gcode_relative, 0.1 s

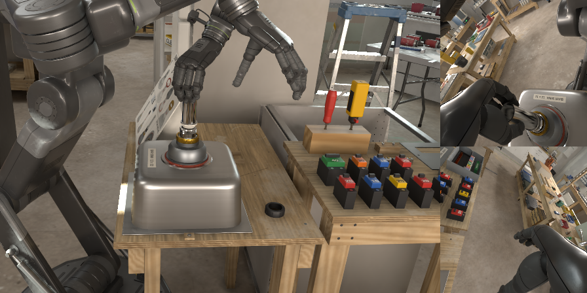R 529 -187 391, -1 0 -100, 100 0 -1, 96, tips 15 -12 123, 21 106 124, 4 106 125, -13 107 122, -28 104 102. L 314 -29 293, 1 -1 -100, 41 91 -1, 27, tips 15 -26 124, 21 -67 125, 4 -68 126, -13 -62 122, -28 -64 109. Base. Camera 675 -995 623, -25 88 -41, 95 30 7

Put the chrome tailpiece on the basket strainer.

T2 G91 G1 X-0.2 Y-0.3 Z-3.3 A0.0 B0.0 C0.0 S11.9
